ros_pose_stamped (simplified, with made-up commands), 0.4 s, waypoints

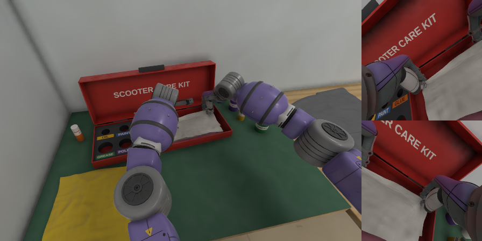R 777 -85 41, 0 0 -100, 100 -1 0, 0, tips 11 50 119, 22 54 125, 8 59 129, -12 49 122. L 781 102 41, 0 0 -100, -100 1 0, 0, tips 16 -40 123, 22 -51 126, 3 -49 122, -13 -47 122. Base. Camera 239 211 550, 70 -23 -68, -31 -95 0
right_pose: {position: {x: 0.7771, y: -0.0854, z: 0.0406}, orientation: {x: -0.711, y: -0.703, z: 0.000, w: 0.001}}
right_gripper: {position: 0.0000}
right_thumb: {thumb_x: 0.0112, thumb_y: 0.0501, thumb_z: 0.1194}
right_index: {index_x: 0.0223, index_y: 0.0537, index_z: 0.1247}
right_middle: {middle_x: 0.0080, middle_y: 0.0594, middle_z: 0.1286}
right_ring: {ring_x: -0.0122, ring_y: 0.0492, ring_z: 0.1219}
left_pose: {position: {x: 0.7806, y: 0.1021, z: 0.0407}, orientation: {x: -0.703, y: 0.712, z: -0.001, w: 0.000}}
left_gripper: {position: 0.0000}
left_thumb: {thumb_x: 0.0155, thumb_y: -0.0397, thumb_z: 0.1225}
left_index: {index_x: 0.0219, index_y: -0.0509, index_z: 0.1258}
left_middle: {middle_x: 0.0031, middle_y: -0.0490, middle_z: 0.1223}
left_ring: {ring_x: -0.0126, ring_y: -0.0470, ring_z: 0.1216}
base: {forward: 0.0000, left: 0.0000, turn_left: 0.000}

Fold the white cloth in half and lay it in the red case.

right_pose: {position: {x: 0.7483, y: -0.0848, z: 0.0505}, orientation: {x: -0.711, y: -0.703, z: 0.000, w: -0.002}}
right_thumb: {thumb_x: 0.0202, thumb_y: 0.0773, thumb_z: 0.1021}
right_index: {index_x: 0.0190, index_y: 0.0312, index_z: 0.1126}
right_middle: {middle_x: 0.0050, middle_y: 0.0401, middle_z: 0.1182}
right_ring: {ring_x: -0.0129, ring_y: 0.0493, ring_z: 0.1220}
left_pose: {position: {x: 0.7514, y: 0.1026, z: 0.0497}, orientation: {x: -0.702, y: 0.712, z: -0.001, w: 0.000}}
left_thumb: {thumb_x: 0.0213, thumb_y: -0.0768, thumb_z: 0.1005}
left_index: {index_x: 0.0176, index_y: -0.0222, index_z: 0.1098}
left_middle: {middle_x: 0.0048, middle_y: -0.0439, middle_z: 0.1189}
left_ring: {ring_x: -0.0126, ring_y: -0.0473, ring_z: 0.1217}
base: {forward: -0.0001, left: 0.0000, turn_left: 0.000}
